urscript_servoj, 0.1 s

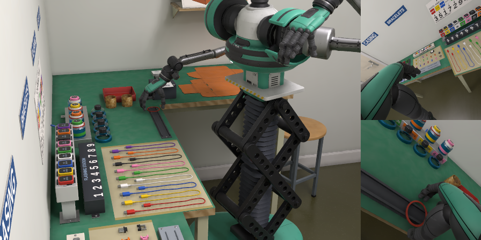R joints -49 28 27 129 28 -49 18, 271 -407 823, 0 0 -100, 97 -25 0, 71, tips 15 4 125, 24 90 126, 6 90 126, -10 40 66, -21 39 59. L joints 97 123 -49 119 111 -92 3, 236 476 1279, 0 0 -100, -100 0 0, 96, tips 15 12 123, 21 -106 124, 4 -106 125, -13 -107 122, -28 -104 102. Torso joints 328. Base. Camera 1121 1455 1634, -43 -81 -39, -88 47 0
servoj([-0.8546, 0.4937, 0.4723, 2.2456, 0.4802, -0.8478, 0.3161]) # right
rq_move(68) # right
set_thumb([0.015, 0.004, 0.125]) # right
set_index([0.024, 0.090, 0.126]) # right
set_middle([0.006, 0.090, 0.126]) # right
set_ring([-0.010, 0.040, 0.066]) # right
set_little([-0.021, 0.039, 0.059]) # right
servoj([1.6856, 2.1517, -0.8586, 2.0788, 1.9390, -1.6009, 0.0452]) # left
rq_move(0) # left
set_thumb([0.015, 0.012, 0.123]) # left
set_index([0.021, -0.106, 0.124]) # left
set_middle([0.004, -0.106, 0.125]) # left
set_ring([-0.013, -0.107, 0.122]) # left
set_little([-0.028, -0.104, 0.102]) # left
set_torso([0.328])
set_base([0.000, 0.000, 0.0000])

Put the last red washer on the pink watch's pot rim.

servoj([-0.8464, 0.4871, 0.4548, 2.2247, 0.4668, -0.8289, 0.3120]) # right
rq_move(67) # right
set_ring([-0.010, 0.040, 0.065]) # right
set_base([0.000, 0.000, 0.0002])
